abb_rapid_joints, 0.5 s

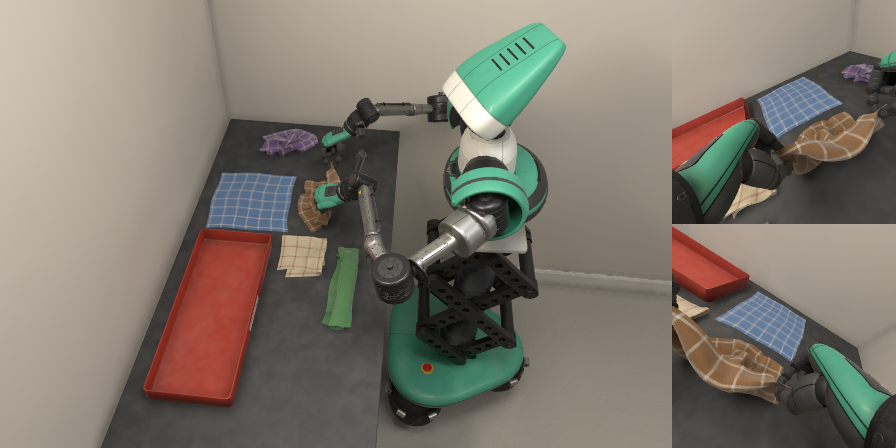R joints 25 49 -23 125 41 -77 43, 475 -178 946, 2 19 -98, 100 6 3, 0, tips 15 40 123, 17 55 124, 7 45 63, -11 43 56, -22 42 51. L joints 79 46 -84 124 42 -67 88, 459 19 963, 1 -32 -95, -100 3 -2, 0, tips 16 -42 122, 16 -55 124, 7 -45 63, -10 -43 56, -22 -42 51. Torso joints 277. Base. Camera 274 1251 2229, 9 -67 -74, -99 -13 0
T_ROB_R: MoveAbsJ [25.3,48.8,-23.0,125.2,40.7,-77.0,42.6], vmax, fine, tool0;
T_ROB_R: g_MoveTo 0.0;
T_ROB_R: Set_thumb [15.2,39.7,123.0];
T_ROB_R: Set_index [16.9,55.0,124.2];
T_ROB_R: Set_middle [7.0,44.8,63.0];
T_ROB_R: Set_ring [-10.5,42.7,56.2];
T_ROB_R: Set_little [-22.2,41.6,51.3];
T_ROB_L: MoveAbsJ [79.4,46.5,-84.5,124.2,42.3,-66.9,88.4], vmax, fine, tool0;
T_ROB_L: g_MoveTo 0.0;
T_ROB_L: Set_thumb [15.8,-42.3,122.5];
T_ROB_L: Set_index [16.5,-54.7,123.6];
T_ROB_L: Set_middle [6.6,-44.8,62.7];
T_ROB_L: Set_ring [-10.0,-42.5,55.8];
T_ROB_L: Set_little [-21.9,-41.7,50.6];
Set_torso [277.5];
Set_base [0.0,0.0,0.0];

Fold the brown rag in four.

T_ROB_R: MoveAbsJ [18.4,29.7,-10.4,125.1,30.8,-87.8,27.9], vmax, fine, tool0;
T_ROB_R: Set_thumb [16.7,50.0,120.0];
T_ROB_R: Set_index [18.4,44.5,120.1];
T_ROB_R: Set_middle [6.9,44.8,63.5];
T_ROB_R: Set_ring [-10.7,42.9,55.9];
T_ROB_R: Set_little [-21.4,42.0,51.6];
T_ROB_L: MoveAbsJ [79.4,46.4,-84.4,124.2,42.3,-67.0,88.4], vmax, fine, tool0;
T_ROB_L: Set_thumb [16.3,-49.5,120.0];
T_ROB_L: Set_index [17.5,-46.5,120.5];
T_ROB_L: Set_middle [6.6,-44.6,62.9];
T_ROB_L: Set_ring [-10.1,-42.7,55.6];
T_ROB_L: Set_little [-21.5,-41.7,50.5];
